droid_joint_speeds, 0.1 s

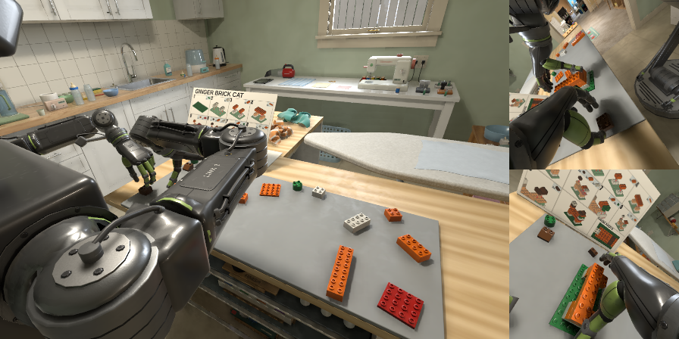R joints 88 -8 -90 87 53 -99 102, 456 134 79, -1 0 -100, 98 -18 -1, 96, tips 14 -32 110, 21 126 111, 4 125 113, -12 125 110, -29 119 91. L joints 44 73 -41 106 113 -78 -62, 387 299 60, 1 -3 -100, -6 100 -3, 46, tips 15 -16 124, 24 -77 125, 6 -77 125, -10 -40 66, -21 -39 59. Torso joints 376. Base. Camera 0 -407 490, 72 47 -51, 52 -86 -6

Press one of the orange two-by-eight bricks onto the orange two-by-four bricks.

[0.09, 0.00, 0.11, 0.00, 0.07, -0.08, -0.07, 0.00, -0.002, 0.015, 0.014, 0.000, -0.030, 0.025, 0.000, -0.029, 0.025, -0.001, -0.030, 0.030, 0.002, -0.040, 0.043, 0.00, 0.00, 0.00, 0.00, 0.00, 0.00, 0.00, 0.53, 0.000, 0.000, 0.000, 0.000, 0.000, 0.000, 0.000, 0.000, 0.000, 0.000, 0.000, 0.000, 0.000, 0.000, 0.000, 0.000, 0.000, 0.000, 0.00]
